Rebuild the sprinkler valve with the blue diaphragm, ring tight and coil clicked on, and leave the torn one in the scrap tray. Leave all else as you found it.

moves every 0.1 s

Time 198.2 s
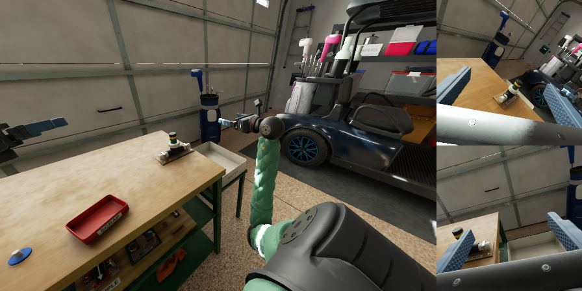C530 R512556417431507572573502569110e550673343 L390537338519507598593467484110e321559177 E457529

R501499499 L501498499
E510503
E535510
E567520
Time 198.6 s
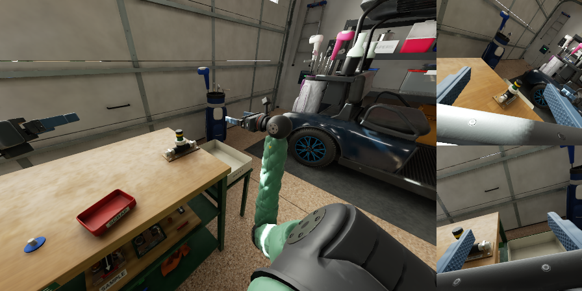C531 R526556415437507577577502563110e558672340 L398536347526507596592467477110e318558190 E461531

E592527
L500499499 E598529
E583524
hold
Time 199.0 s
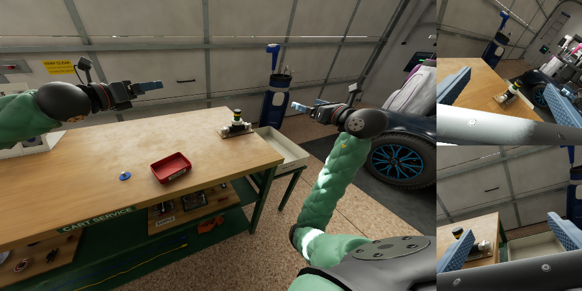C538 R594554394470507595595502530110e596670312 L450534377560507580577467445110e317556262 E483537

R500498499
hold
hold
hold
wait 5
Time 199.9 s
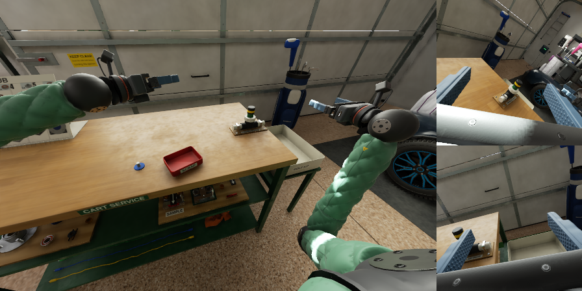C538 R603553389475507597597502525110e600670307 L457534380564507577574467441110e319556271 E486538

Re495500494 Le501501502
R500499499 L501499499
Re491498490 Le501499501
Re490498489 L500501499e500499500
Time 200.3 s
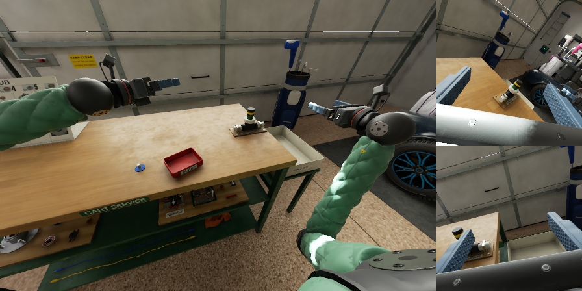C538 R602556389475507597597502525110e598672305 L458537380564507577574467441110e319558272 E486538

R501499499e490496487 Le500497500
Re490497487 Le501499500
Re490496487 Le501498500
R500499499e489494485 Le501497500
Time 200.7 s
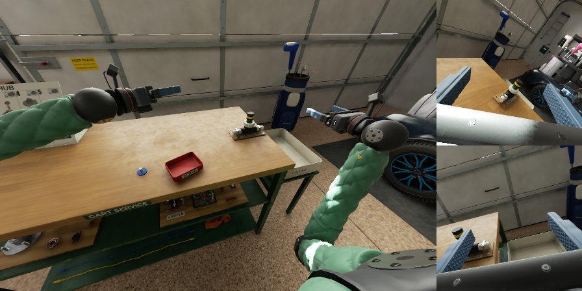C538 R603562389475507597597502525110e595676299 L458542380564507577574467441110e319563271 E486538

Re487493483 Le501497500
Re486492482 Le501497499
Re486491481 Le501496499
Re486490480 Le501496499
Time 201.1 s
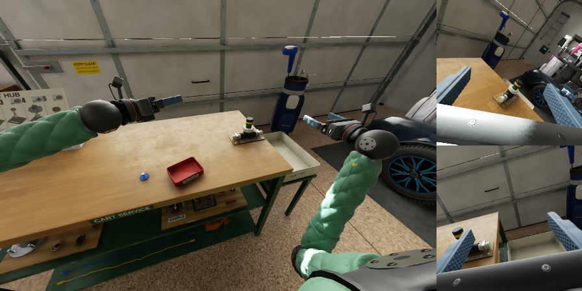C538 R603570389475507597597502525110e590680292 L458550380564507576574467441110e319569270 E486538

Re485489480 Le502496499
Re485488480 Le502496499
Re485488480 Le502496498
Re485487480 Le502496498
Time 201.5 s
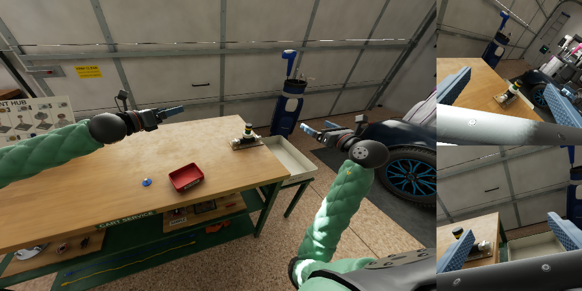C538 R603579389475507597597502525110e585684283 L458560380564507577574467441110e320576269 E486538

Re486486481 Le502495498
Re486485481 Le502495498
Re487485481 Le502495498
Re487484482 Le503495498
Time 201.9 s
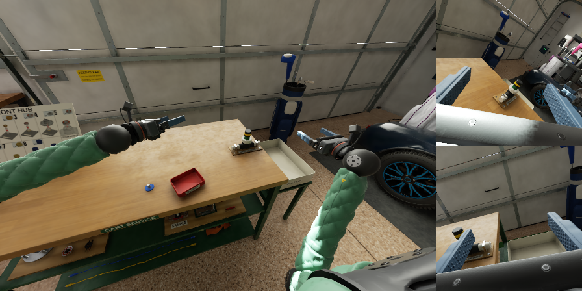C538 R603589389475507597597502525110e580687274 L458569380564507577574467441110e320583267 E486538

Re487484483 Le503495497
Re488483483 Le503495497
Re488483483 Le503495497
Re489483485 Le503495497
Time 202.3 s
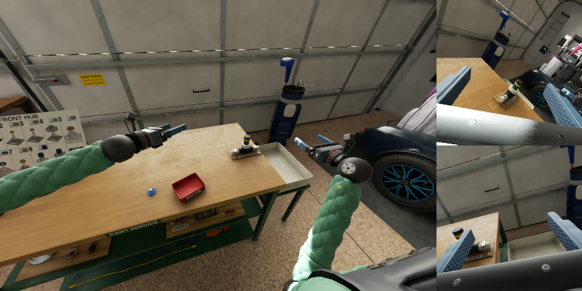C538 R603597389475507597597502525110e575689266 L458578380564507576574467441110e321590265 E486538

Re489483485 Le503495497
Re489482486 Le504495497
Re489482486 Le504495497
Re490481486 Le504495497
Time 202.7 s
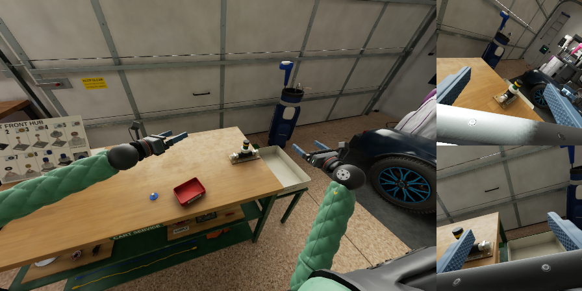C538 R603606389475507597597502525110e571691259 L458587380564507576574467441110e323596263 E486538

Re490481487 L501498499e504495496
Re490480488 Le504495496
R501499499e490480488 Le504494496
Re492482490 Le504494497
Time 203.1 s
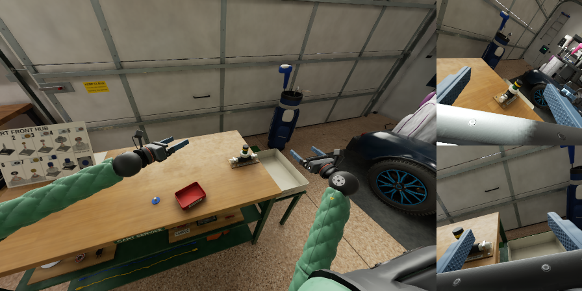C538 R603615389475507597597502525110e567691253 L458596380564507576574467441110e324603261 E486538

Re494486493 Le503496498
Re496489495 Le503497499
Re496490497 L501498499e503497499
Re496491498 Le502496500
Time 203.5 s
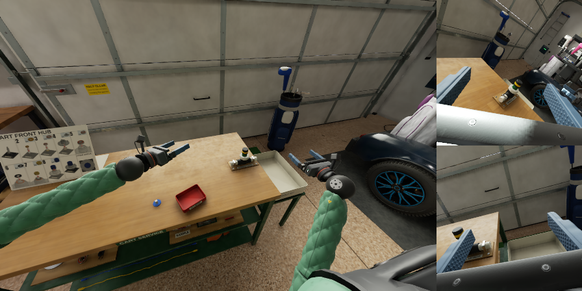C538 R603620389475507597597502525110e565691249 L458600380564507576574467441110e325606259 E486538

R501498499
Re498495500 Le502498501
hold
hold
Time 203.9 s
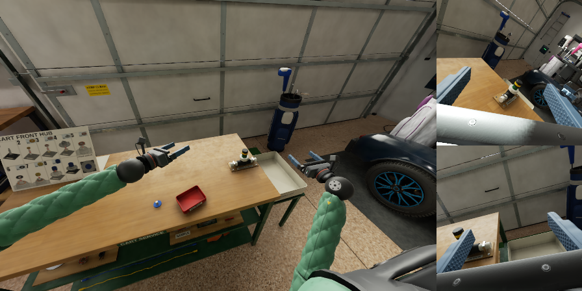C538 R603622389475507597597502525110e565690248 L458602380564507577574467441110e326607259 E486538

hold
hold
hold
R499498499500500499470 L503499501500500501460
R488494498496497495500 L514504509498501506460e505488523
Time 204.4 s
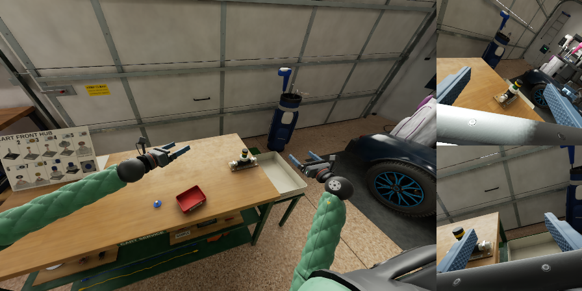C538 R602621389475508596597500525091e565690248 L458603381564508576574468441106e326607259 E486538

R476490497492495490500 L526510517495503512460e510480542
R469489496490493487500 L537514523493503515469e518477556
R467491496489493486500 L544518524493503516500e524475563
R467491495489492486500 L547517523494503515500e530475564
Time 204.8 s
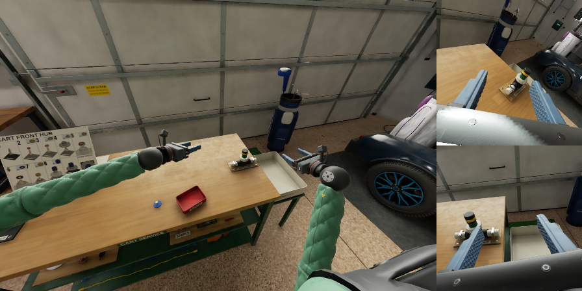C538 R588618388469527591593486535080e573690251 L474610391564528572577479440064e332599280 E486538

R467492494489492486500 L547517521495503513500e533478560
R466492493489492486500 L548515520495503512500e537482557
R465494494489492486500 L548515520495502511500
R467496494489493486500 L547515520496502510500
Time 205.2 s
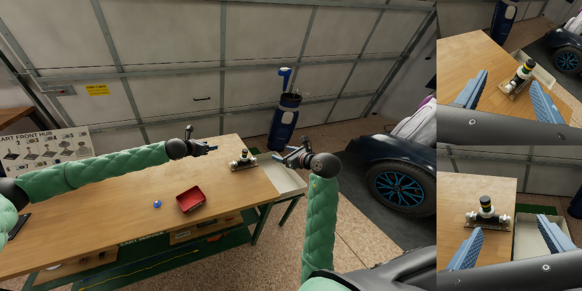C538 R574616385468548582584474548080e586687259 L494617400560544567578487439064e346592303 E486538

R466498494488492486500 L549515520496502510500
R467499494489492486500e533486536 L548515519496502509500
R467500494489492486500e548479536 L547514518496502509500
R468500493490493487500e556473537 L548514517497501508500
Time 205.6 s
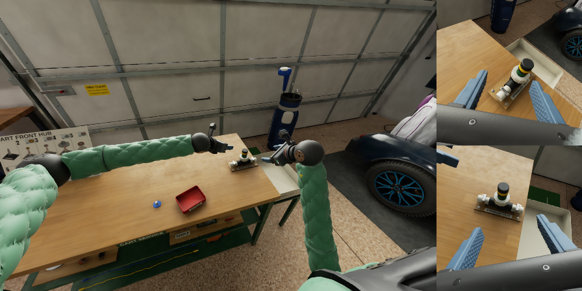C538 R561616383471564571574467559080e601681272 L511624408556554562577493437064e366586322 E486538

R473501493491494489500e550471535 L548513517497501508500
R484501495494496494500e527482524 L547515516497501507500
R493499498 L545511516498501507500
L539511513498501506500
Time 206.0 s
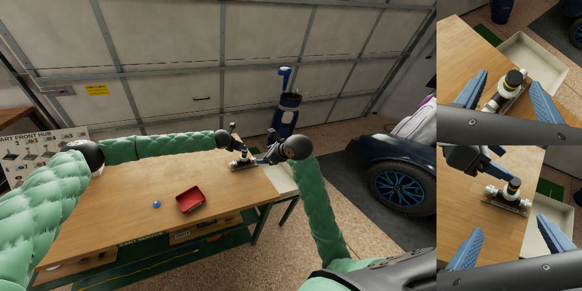C539 R554617381475573563567465566080e614673281 L534631416550563559576499435064e387582335 E486538

R498498498500499500500 L530507510498501504500
L515503505
hold
L499498498500500500500
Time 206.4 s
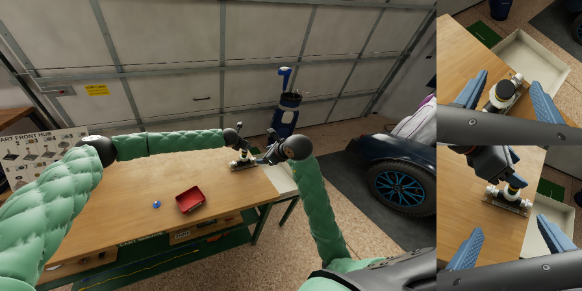C539 R553617381475573563566465567080e614673282 L539633419549566557576500435064e396580340 E486538

hold
hold
L500499499
R500497499
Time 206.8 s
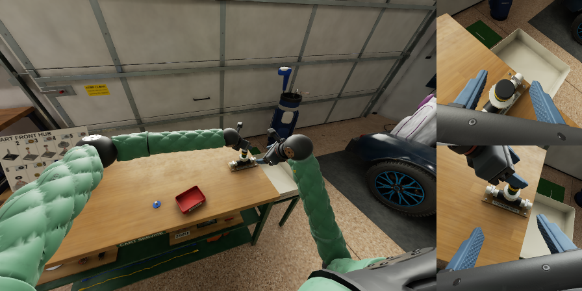C538 R553617381475573563566465567080e614673281 L539633419549566557576500435064e397580340 E486538

R499497498 L499498498
R499497498
hold
L499498498
hold
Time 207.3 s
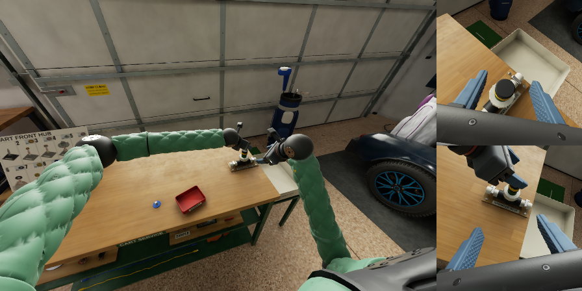C538 R553617381475573563566465567080e614673282 L539633419549566557576500435064e396580340 E486538

R499498499497509508500 L500506499
R499498499492525521500e447521502 L501519501e508517499
R499499499488536531500 L501528501500500500486e510523498
R498498499487539534500e439518503 L500529501
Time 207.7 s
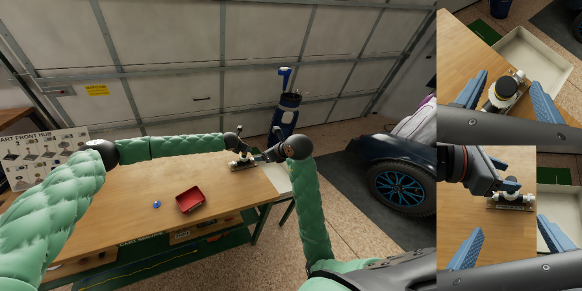C538 R553617381474573563589492546080e595680282 L540640420549566557576500435064e398585339 E486538

R499498499487539533500e476506502 L500522500
R501498498487539533500e494501502 L501511500
R501498498489533529500e499500502 L501503499
R500498498494518516500
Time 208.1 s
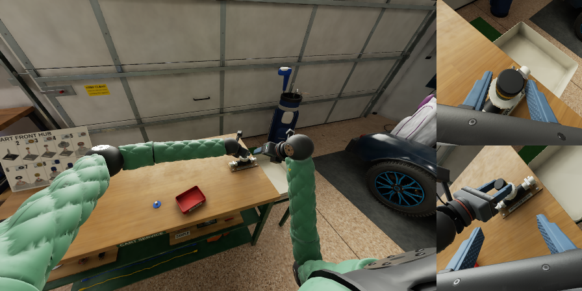C539 R554617381474573563592539492080e589682282 L540647420549566557576500435050e399590338 E486538

R499498499 L499499498
R498498499500501500500
L499498499500500500460
L499498499500500500460
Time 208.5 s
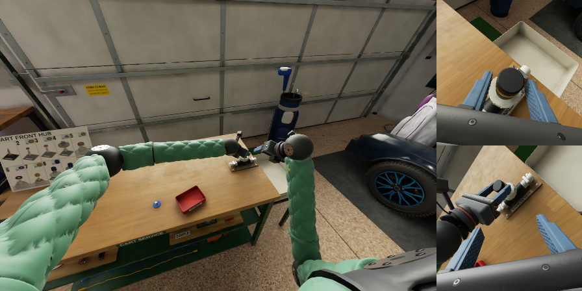C538 R553617381474573563589543486080e588682282 L540647420549566557576500435050e399590338 E486538

L500498498500500500460
L500498498500500500490
R499499499498506505500e506498501 L500497498500500500490
R499498499493520517500e502499502 L500494498500500500490
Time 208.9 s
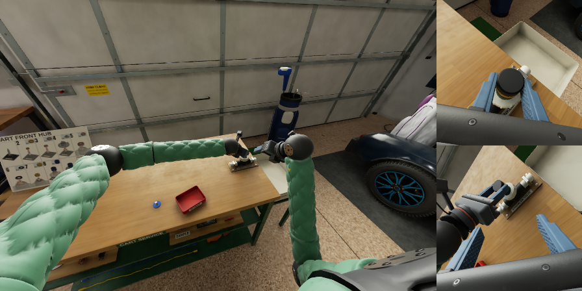C539 R553617381475573563588545483080e589682282 L540647420549566557576500435035e399589338 E486538

R500498499489532528500e500499502 L500491498
R499498498488537532500e497500501 L500487498
R499498498489535530500e504499501 L500482498
R499497497493521518500e505498501 L499479498
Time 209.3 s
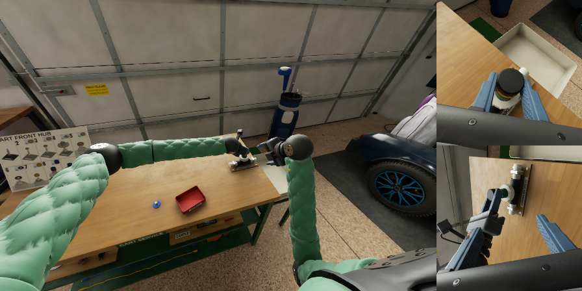C539 R553617380475573563544567440080e589682281 L541643419549566557576500435035e399587338 E486538

R500499498497508507500 L499484499
L499482499
R498501503499501500500e505498506 L495485500
R495506512494503498500e521489520 L484497501
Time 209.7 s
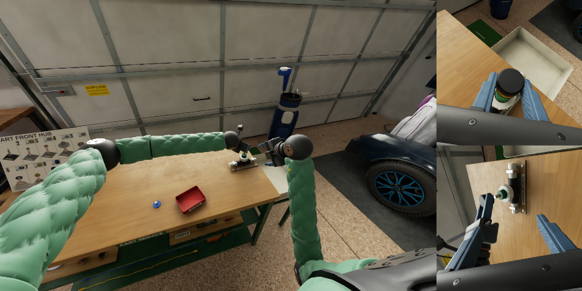C538 R553617381475574563535567435080e590682282 L540637420549566557576500435035e398583340 E486538

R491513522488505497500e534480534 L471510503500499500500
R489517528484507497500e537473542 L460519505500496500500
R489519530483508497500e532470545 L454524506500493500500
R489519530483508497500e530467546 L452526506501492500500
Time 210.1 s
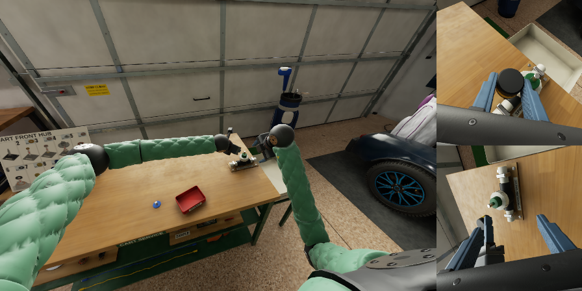C539 R550624391483585550531553421080e604671298 L527643422546566559578500438035e388587334 E486538

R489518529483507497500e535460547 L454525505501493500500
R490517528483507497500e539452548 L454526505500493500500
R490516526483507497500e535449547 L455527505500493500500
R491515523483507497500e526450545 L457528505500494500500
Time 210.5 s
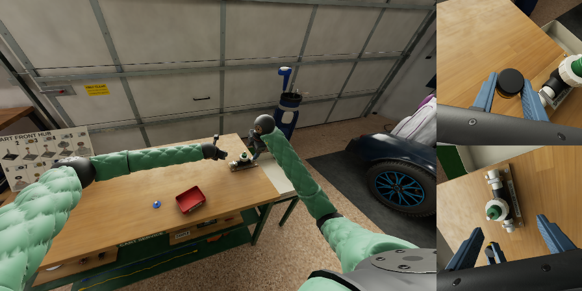C539 R545633405493596526523527406080e620653317 L505656424539566564585500448035e377595326 E486538

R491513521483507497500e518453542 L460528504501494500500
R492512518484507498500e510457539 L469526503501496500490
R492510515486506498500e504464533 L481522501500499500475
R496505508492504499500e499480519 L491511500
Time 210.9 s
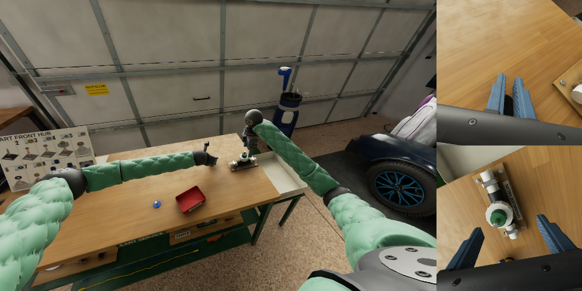C539 R542639412500600505514505401080e626634332 L493667426536565567588500453012e372601320 E486538

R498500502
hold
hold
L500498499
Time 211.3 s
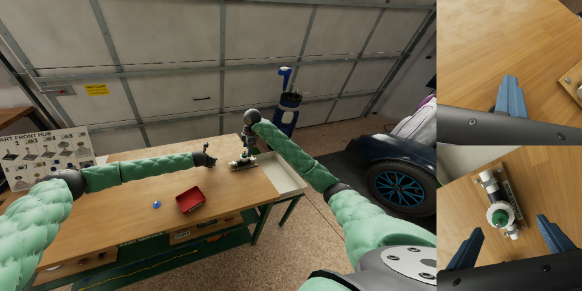C539 R542640414500600501512500401080e626633333 L492669426536566566588501452000e371601320 E486538

hold
R498503501500500500488e498498504 L496492495500500500540
R497513506e501492506 L490480486500499500540
R496523509e505487507 L486474479500499499540
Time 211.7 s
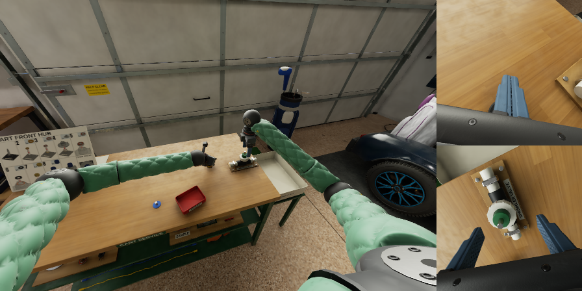C539 R541643415500600500512500401070e627632334 L490665423535566567588501453010e368600318 E486538

R495531509500500500500e508483508 L484481476500499499540
R496532506e508483508 L487492480500499500532
R499526503e505488505 L493498490
R500517501e500497502
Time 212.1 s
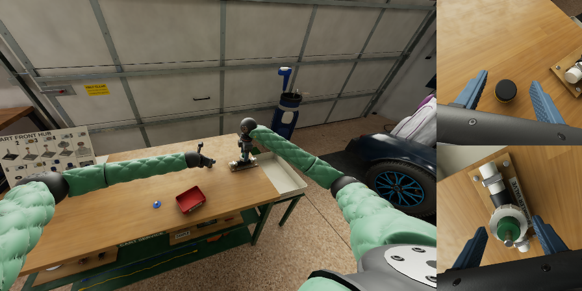C539 R540656419500600500512500401068e633625336 L486661417535566567589500454064e362598314 E486538

R500509499 L500499499
R499503498500500500497
R499499498500500500497
hold
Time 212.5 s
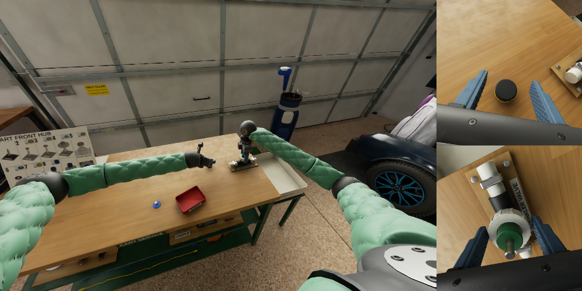C539 R540659418500600500512500401065e633625335 L486661416535566567589500454064e362598314 E486538

R499498499500500500479
hold
hold
hold
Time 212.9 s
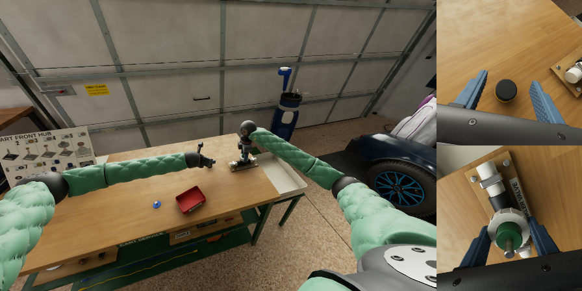C539 R540659419500600500512500401054e633625335 L486661416535566567589500454064e362598314 E486538

R499499499500498500500
R499499499500480500500
R499499499500459500500
R499499499500448500500
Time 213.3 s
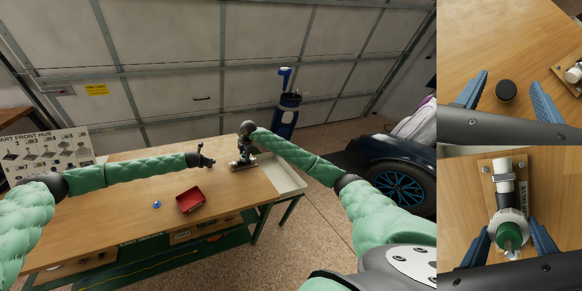C539 R540659419500600500548500412054e634622336 L486661417535566567589500454064e362598314 E486538

R499499499500446500500
R499499499500444500500
R499499499500445500500
R499499500500444500500
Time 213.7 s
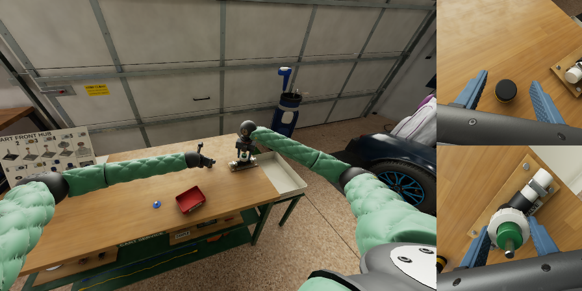C539 R540659419500600500597500474054e637615339 L486661417535566567589500454064e362598314 E486538

R499499500500446500500
R499499500500446500500
R499499500500445500500
R499499500500446500500
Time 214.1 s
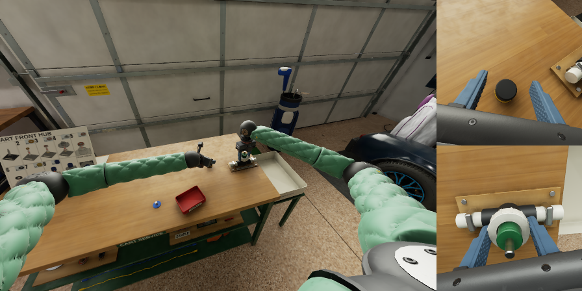C539 R540658419500600500586500551054e639609341 L486661417535566567589500454064e362598314 E486538

R498499500500446500500
R498499500500446500500
R498499499500445500500
R498499499500445500500
